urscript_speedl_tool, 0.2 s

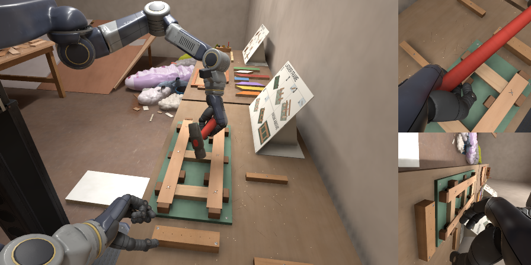R -91 440 296, 75 62 25, -32 0 95, 48, tips 15 16 125, 24 79 126, 6 78 126, -10 40 66, -21 39 59. L 15 412 607, -59 80 -14, -73 -45 52, 0, tips 35 -65 102, 21 -42 64, 6 -40 64, -9 -37 60, -22 -34 57. Base. Camera 573, 2 55 84, 100 -3 0

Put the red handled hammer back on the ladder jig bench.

speedl(in_tool([0.000, 0.000, 0.000, 0.00, 0.00, 0.00]), a=5) # right
rq_move(148) # right
set_thumb([0.000, 0.020, -0.003]) # right
set_index([0.000, -0.006, -0.003]) # right
set_middle([0.000, -0.010, -0.005]) # right
set_ring([0.000, 0.000, 0.000]) # right
set_little([0.000, 0.000, 0.000]) # right
speedl(in_tool([0.034, -0.054, -0.020, 0.30, -0.32, 0.60]), a=5) # left
rq_move(255) # left
set_thumb([0.000, 0.000, 0.000]) # left
set_index([-0.006, 0.000, 0.000]) # left
set_middle([0.000, 0.000, 0.000]) # left
set_ring([0.000, 0.000, 0.000]) # left
set_little([0.000, 0.000, 0.000]) # left
set_base([0.000, 0.000, 0.00])
